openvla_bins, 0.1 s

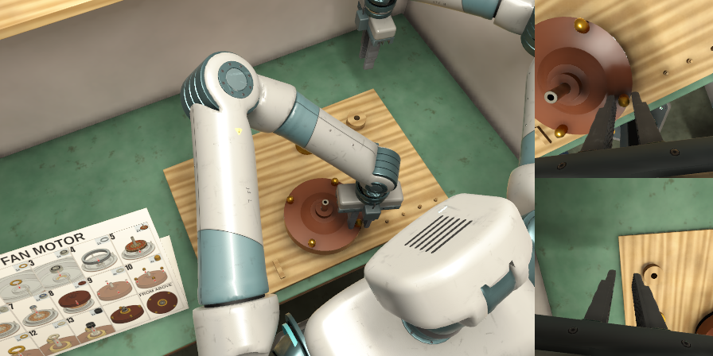R 253 -304 1216, 3 46 89, 20 87 -45, 27. L 213 103 1113, 2 46 89, 100 -7 1, 26. Base. Camera 1128, -3 -45 -89

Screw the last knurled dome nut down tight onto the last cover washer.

128 128 128 128 128 128 53 128 128 129 129 146 164 0 128 128 128
